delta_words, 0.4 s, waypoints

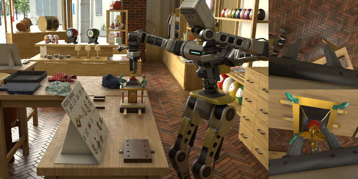R -1 380 2006, 1 100 0, -38 1 93, 57. L 377 313 1446, 20 97 -15, -61 0 -80, 60. Base. Camera 640, 0 24 97, 100 -2 0

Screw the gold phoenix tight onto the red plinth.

R right 0 cw 48 L left 1 up 1 B499500500
